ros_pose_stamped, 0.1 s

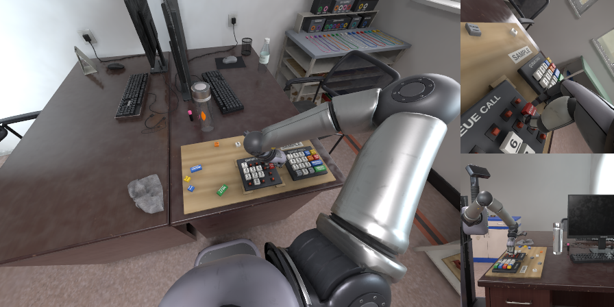R 385 -247 50, 0 0 -100, -2 -100 0, 11, tips 12 22 105, 13 54 105, 6 37 54, -8 36 48. Base. Camera 121 -18 572, 56 -13 -82, -22 -97 0
pose: {position: {x: 0.3854, y: -0.2471, z: 0.0505}, orientation: {x: -1.000, y: 0.012, z: -0.001, w: 0.000}}
gripper: {position: 0.0107}
thumb: {thumb_x: 0.0121, thumb_y: 0.0223, thumb_z: 0.1048}
index: {index_x: 0.0129, index_y: 0.0538, index_z: 0.1054}
middle: {middle_x: 0.0058, middle_y: 0.0373, middle_z: 0.0544}
ring: {ring_x: -0.0084, ring_y: 0.0358, ring_z: 0.0482}
base: {forward: 0.0000, left: 0.0000, turn_left: 0.000}

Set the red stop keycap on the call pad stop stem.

pose: {position: {x: 0.3851, y: -0.2467, z: 0.0543}, orientation: {x: -1.000, y: 0.007, z: 0.000, w: 0.001}}
gripper: {position: 0.0175}
thumb: {thumb_x: 0.0121, thumb_y: 0.0168, thumb_z: 0.1047}
index: {index_x: 0.0124, index_y: 0.0599, index_z: 0.1054}
middle: {middle_x: 0.0058, middle_y: 0.0373, middle_z: 0.0553}
ring: {ring_x: -0.0083, ring_y: 0.0355, ring_z: 0.0484}
base: {forward: 0.0000, left: 0.0003, turn_left: 0.000}
